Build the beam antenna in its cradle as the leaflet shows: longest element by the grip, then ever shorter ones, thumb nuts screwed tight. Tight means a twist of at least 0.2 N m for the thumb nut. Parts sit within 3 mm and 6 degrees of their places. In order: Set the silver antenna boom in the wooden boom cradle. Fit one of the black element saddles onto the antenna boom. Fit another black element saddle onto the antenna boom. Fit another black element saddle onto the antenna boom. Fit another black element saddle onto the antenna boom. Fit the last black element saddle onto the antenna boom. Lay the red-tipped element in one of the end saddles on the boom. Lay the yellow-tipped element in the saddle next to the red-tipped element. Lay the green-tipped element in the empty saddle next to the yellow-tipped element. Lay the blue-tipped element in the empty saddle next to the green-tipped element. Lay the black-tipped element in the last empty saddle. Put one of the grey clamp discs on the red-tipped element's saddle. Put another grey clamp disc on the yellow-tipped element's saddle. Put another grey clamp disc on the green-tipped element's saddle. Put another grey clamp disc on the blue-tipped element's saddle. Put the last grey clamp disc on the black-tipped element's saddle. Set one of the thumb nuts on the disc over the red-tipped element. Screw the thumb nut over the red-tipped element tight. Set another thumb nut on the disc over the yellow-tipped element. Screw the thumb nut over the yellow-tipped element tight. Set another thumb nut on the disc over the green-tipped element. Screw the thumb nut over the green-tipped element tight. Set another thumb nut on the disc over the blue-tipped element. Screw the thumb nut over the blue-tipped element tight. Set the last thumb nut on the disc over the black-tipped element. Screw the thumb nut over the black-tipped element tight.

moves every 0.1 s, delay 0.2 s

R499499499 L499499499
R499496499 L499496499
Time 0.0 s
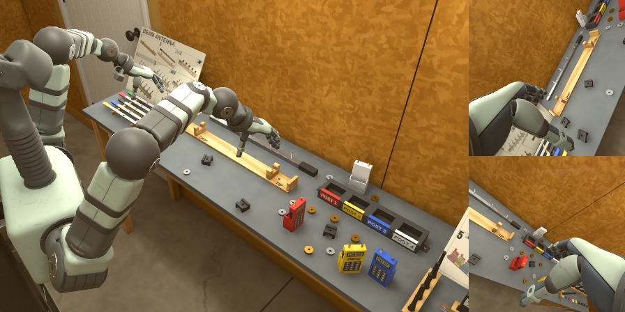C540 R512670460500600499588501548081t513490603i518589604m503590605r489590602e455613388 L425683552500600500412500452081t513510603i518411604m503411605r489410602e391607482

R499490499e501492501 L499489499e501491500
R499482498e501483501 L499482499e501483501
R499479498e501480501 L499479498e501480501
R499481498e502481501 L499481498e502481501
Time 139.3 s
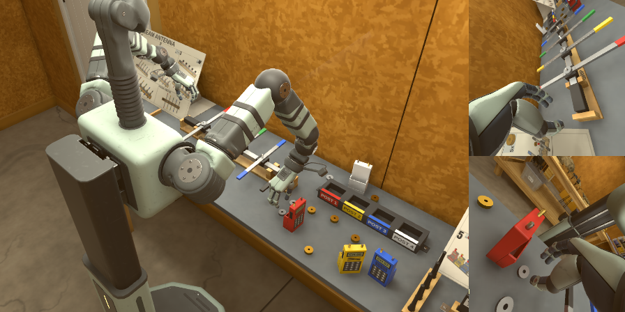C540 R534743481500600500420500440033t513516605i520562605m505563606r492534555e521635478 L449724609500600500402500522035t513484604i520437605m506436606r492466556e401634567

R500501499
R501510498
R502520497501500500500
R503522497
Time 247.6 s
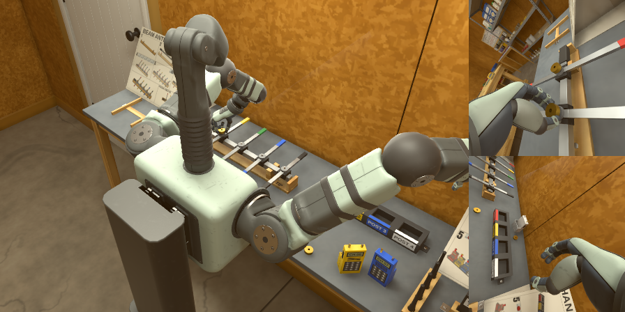C540 R631679438500600500505500600035t512515604i520563605m506563605r491534555e571613382 L485734567500600500592500461018t513476604i520445605m505446604r492466552e485638514

L498500500500556499500t500486495i499508498m500505498r500500498
L498500500500556500500t500488496i499507498m500504498r500499498
L498500500500555500500t500490497m500504499
L499500500500553499500r500499498
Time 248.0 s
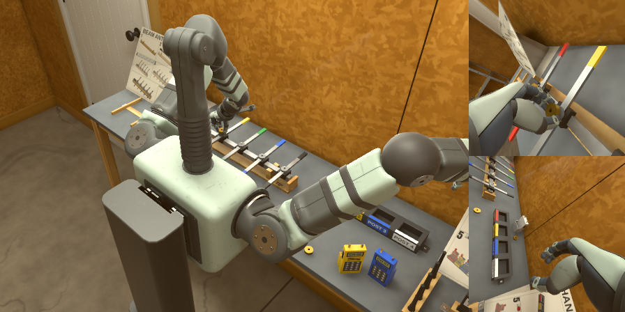C540 R631679438500600500505500600035t512515604i520563605m506563605r491534555e571613382 L485734567500600500540500408019t513476604i520444605m505445605r492466549e476626512

L499500500500549499500t500489497i498509498
L498500500500548500500m500506498r500499499
L499500500500550500500t500490497i499508498m501504498
L499500500499553500500
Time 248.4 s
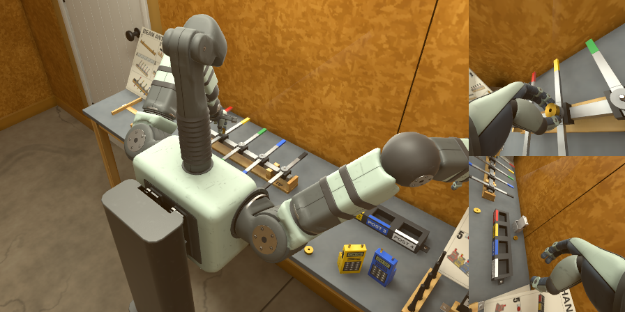C540 R631679438500600500505500600035t512515604i520563605m506563605r491534555e571613382 L485734567500600500455500411019t513476604i520444606m505445605r492465547e459623518

L500500500499555500500
L500500499500557499500t500492499i499505499m500502500r500499499
L500500499500558499500t500490498i499505499m500503500
L500499499500557499500t501487497i499506498m500504499
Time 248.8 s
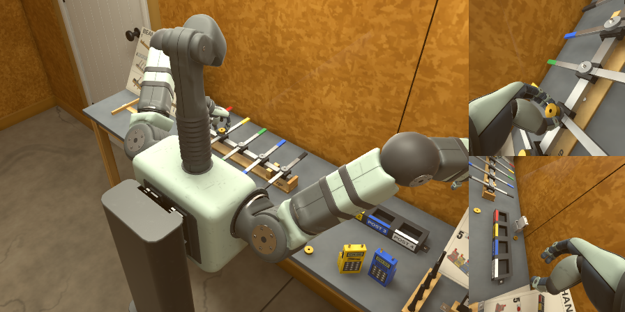C540 R631679438500600500505500600035t512515604i520563605m506563605r491534555e571613382 L485734567500600500407499462020t512477604i520445605m506446604r492464547e448631525

L501500499500557499500t501486496i499507498
L501500498500557499500t500488497i499506498
L500500498500555500500t500489497m500502499
L499500499501552501500t500490497e504549507
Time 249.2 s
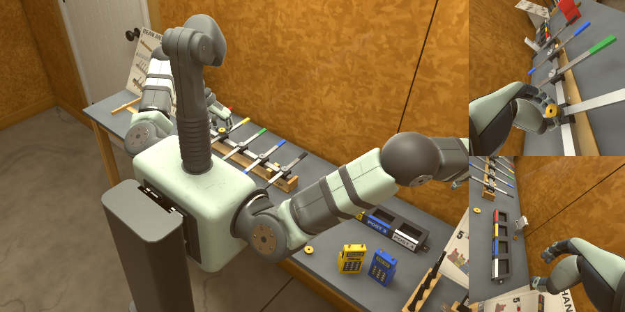C540 R631679438500600500505500600035t512515604i520563605m506563605r491534555e571613382 L485734567501600500412501548019t513477605i520445605m506446605r492464546e447650533

L499500499501543500500t500494499i499503500m500501500
L500499497499526500500t499500500i500502500m500501500
L499499497499513500500t500501500i500501500
L499500498500505500500t500501500i500500499m500500499
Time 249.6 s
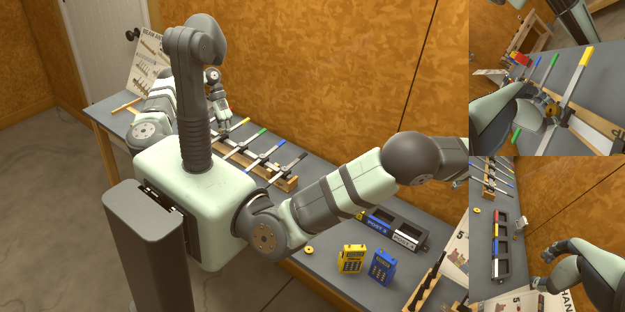C540 R631679438500600500505500600035t512515604i520563605m506563605r491534555e571613382 L485734568501600501464500593020t513477604i520444606m506445605r492464546e450665534

Lt500501500i500499500m500499500
Lt500501500i500499500m500499500
Lt500504500i500496500m500496500
Lt500506500i500494500m500492500r500502504
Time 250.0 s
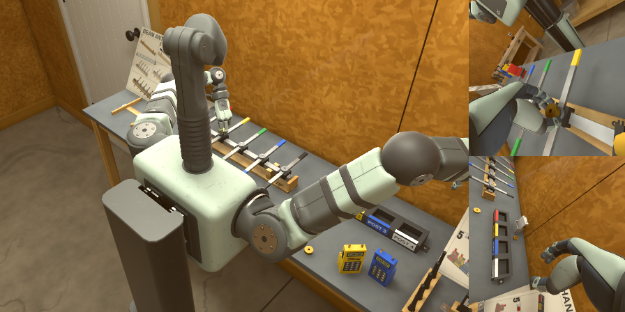C540 R631679438500600500505500600035t512515604i520563605m506563605r491534555e571613382 L485734568500600500471500596024t512479605i520443606m505443605r492464546e450666534

L500499498500499500500m500492500r500501504
L500499498499496501500m500496501r500500505
L500499498500479501500r500501505
L500499498501460500500r500501504
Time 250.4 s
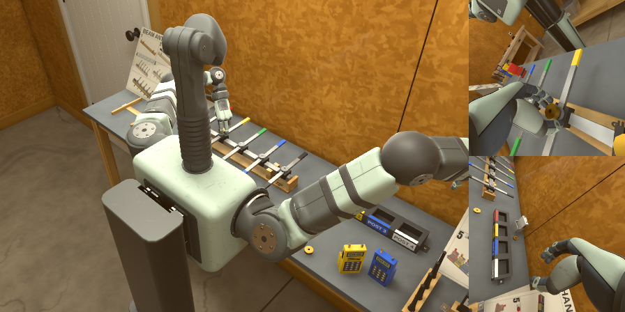C540 R631679438500600500505500600035t512515604i520563605m506563605r491534555e571613382 L485734567500600500469500595036t512484605i520437606m506436605r492465550e450666534

L499499497500450500500r500501503
L499498497499448500500e499451491
L499498499500447500500r500500501
L498499499501447500500
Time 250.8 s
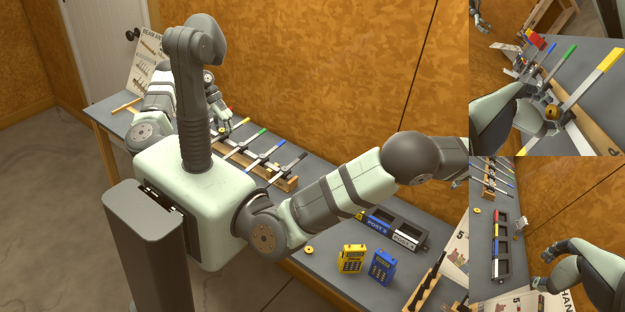C540 R631679438500600500505500600035t512515604i520563605m506563605r491534555e571613382 L486734567499600499410500544036t512485605i520437606m506436606r492466555e448649532

L498499499501447500500
L499499499501447500500
L499499499501448501500
L499500499501448501500
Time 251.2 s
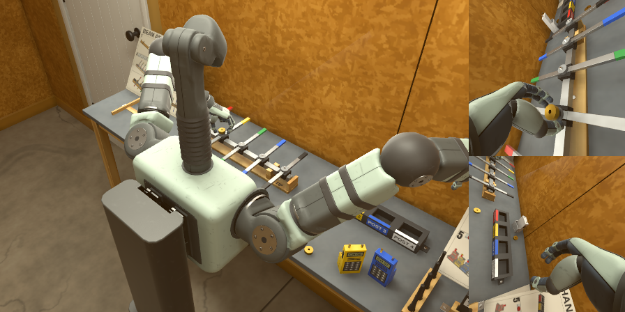C540 R631679438500600500505500600035t512515604i520563605m506563605r491534555e571613382 L485734567500600499407500464036t512485605i520437606m506436606r492466555e448631525

L500500499501449501500
L500499499500450501500
L501499499501450500500
L501499499501452500500
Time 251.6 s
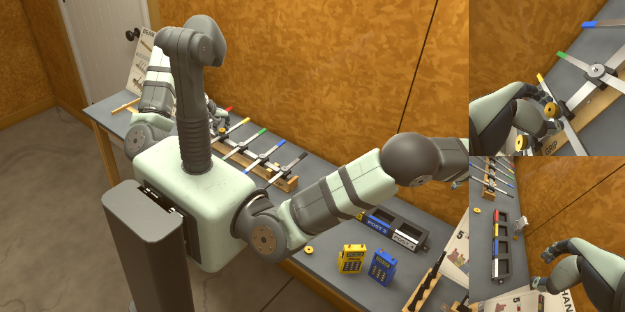C540 R631679438500600500505500600035t512515604i520563605m506563605r491534555e571613383 L485734567499600499451499413036t512485605i520437606m506436606r492466555e458623518

L501499499501452501500
L500500499500449501500
L501501500500447500500
L501501500500447500500
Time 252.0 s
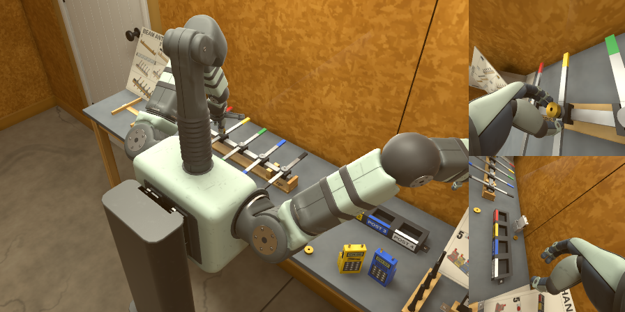C540 R631679438500600500505500600035t512515604i520563605m506563605r491534555e571613382 L485733567500600500524500403036t512485605i520437606m506436606r492466555e475625512

L500501499500446501500
L500501499500447501500
L500501499501447500500
L499500499501447500500
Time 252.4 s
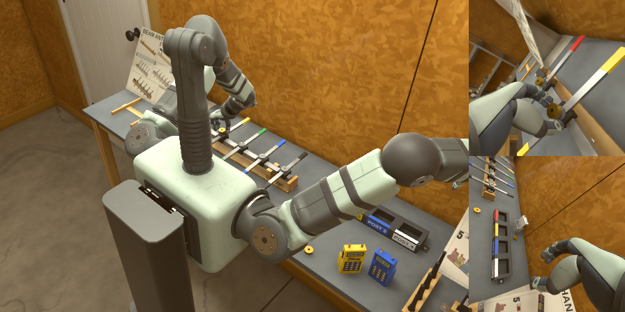C540 R631679438500600500505500600035t512515604i520563605m506563605r491534555e571613382 L485734567500600500587500451036t512485605i520437606m505436606r492466555e484636513

L498500500500447501500t500496500i500504500m500504500
L499501499499448500500t500495500i500506500m500506500
L501500498500461499500t500495500i500506500m500506500
L501499499500482499500t500495500i500506500m500506500
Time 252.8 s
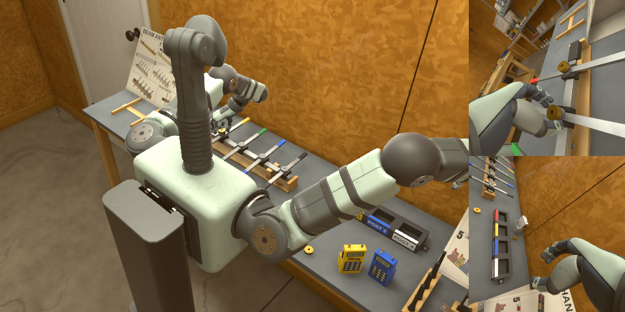C540 R632679438500600500505500600035t512515604i520563605m506563605r491534555e571613382 L485734567499600500595501531030t512482605i520440606m505439606r492466555e489657517

Lt500496500
L498499498t500499500i499502500m500501500
Lt501495499i499504499m500503499
L498500499500512500500t501489497i499506498m500505498r500500498
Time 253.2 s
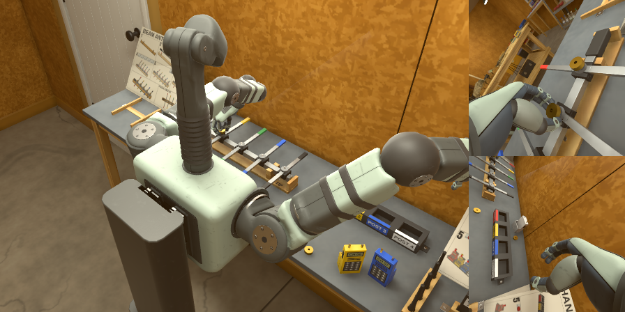C540 R631679438500600500505500600035t512515604i520563605m506563605r491534555e571613382 L486734567500600500589500546022t512479605i521444606m505444606r492466555e489661517

L496501500500533500500t501488497i499507498m500505498
L496500500500548500500t501488497i499508498m500506498r500500498e492453496
L497500499500554500500t501490498i499507499m500504499r500500498
L498500499499557499500t501489497i499507498r500500498
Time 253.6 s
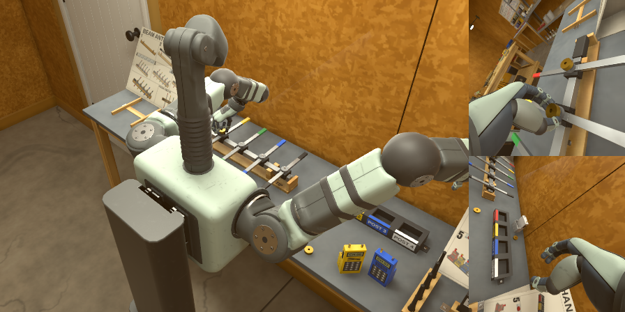C540 R632679438500600500505500600035t512515604i520563605m506563605r491534555e571613382 L485734567499600500600501493019t513477604i520445605m506447605r492466553e487649516

L498500500499557499500r500500498
L499501500500556500500t499491498i499506498r500500498
L499500500500557500500t499493498m500503499r500500498
L499500499499556499500r500500498
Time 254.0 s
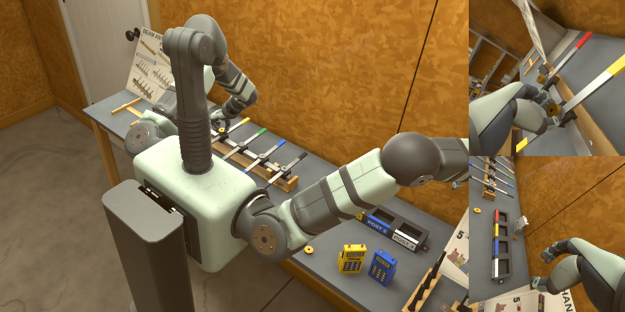C540 R631679438500600500505500600035t512515604i520563605m506563605r491534555e571613382 L485734567499600500567500426019t513477604i520445606m506446605r492466551e480631513

L499501499499554499500r500499498
L498501500500552499500
L498501499500550499500
L498501499499548499500t500491498i499507498r500499499
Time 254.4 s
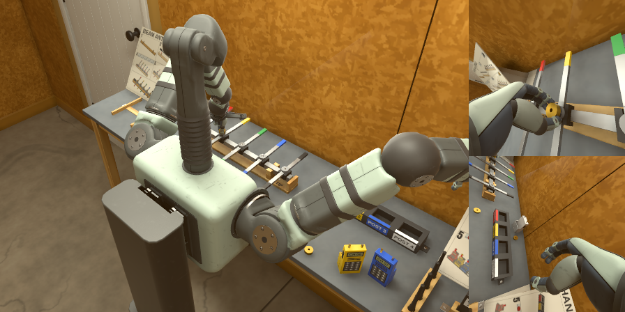C540 R631679438500600500505500600035t512515604i520563605m506563605r491534555e571613382 L485734567499600500481500402019t512477604i520444606m506446605r492465548e466623516

L499501499499549499500m499504498
L499501499499553500500
L499501499499555500500
L499501499500557499500t502490498r500500499
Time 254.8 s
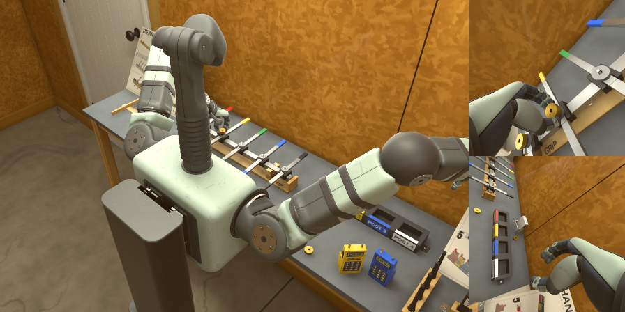C540 R631679438500600500505500600035t512515604i520563605m506563605r491534555e571613382 L485734567500600500424499435019t511477604i520445605m505446605r492464547e449626522

L499500499500557499500t502489497i499507498m500505499
L499500499500558500500t502488497
L499500499500557500500
L500500498499557499500t501489497
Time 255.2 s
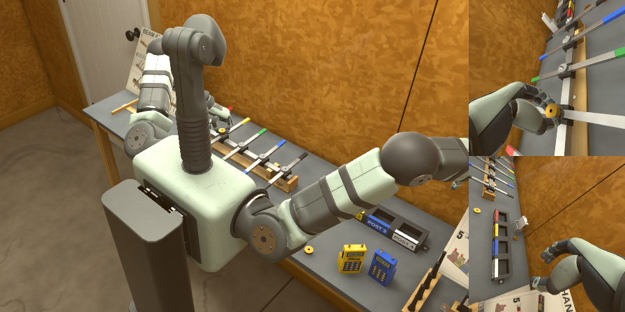C540 R631679439500600500505500600035t512515604i520563605m506563605r491534555e571613382 L485734567500600500404500527019t512477604i520445605m505447605r492464547e446638529

L500501498499557500500
L498501499500555500500t501490498i500505499m501502499e506556508
L497500500500543500500t500495499i500503500m500501500
L498500499500525500500t500501500i500501500m500501500
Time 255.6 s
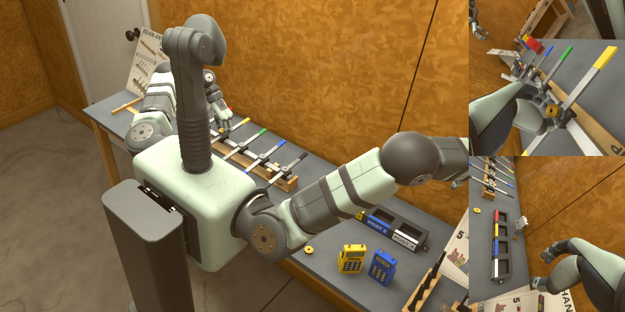C540 R631679438500600500505500600035t512515604i520563605m506563605r491534555e571613382 L486734567500600500449500586019t512477604i520445605m505447605r492464547e448661534

L498500498500510500500t500502500m499501499
L498500498500503500500i499500499m500500499
Lt500501500m500499500
L499500499t500502500i500499500m500499500
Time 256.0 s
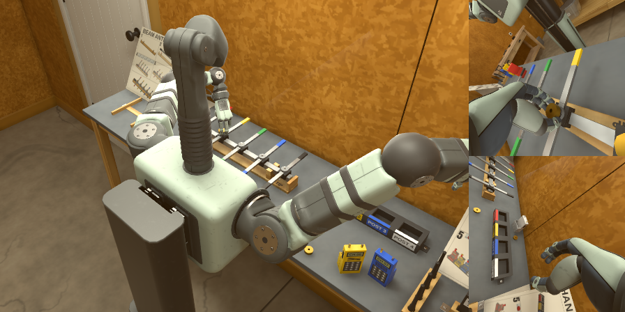C540 R631679438500600500505500600035t512515604i520563605m506563605r491534555e571613382 L485734567501600500472500596022t512479604i520444606m504446605r492464547e450666534

Lt500505500i500495500m500495500
L500499499500499501500t500506500i500492500m501490500r500501504
L500499499500498501500i500494500m501490500r500502506
L500499499500493500500m501495500r500502507
